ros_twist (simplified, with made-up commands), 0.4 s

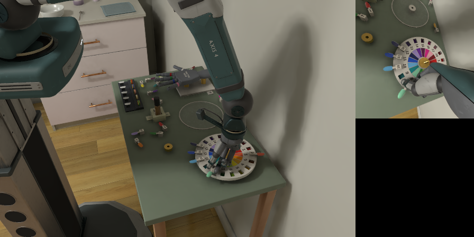R 521 -104 844, -37 -48 -80, 48 63 -60, 0, tips 46 48 118, 21 48 122, 6 33 82. Base. Camera 393 -664 1517, 2 77 -64, 100 -4 -2

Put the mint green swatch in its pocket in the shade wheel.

twist: {linear: {x: -0.001, y: -0.001, z: -0.006}, angular: {x: 0.00, y: 0.00, z: 0.00}}
gripper: {position: 0.000}
thumb: {thumb_x: 0.000, thumb_y: 0.000, thumb_z: 0.000}
index: {index_x: 0.000, index_y: 0.000, index_z: 0.000}
middle: {middle_x: 0.000, middle_y: 0.000, middle_z: 0.000}
cmd_vel: {linear: {x: 0.000, y: 0.000}, angular: {z: 0.000}}
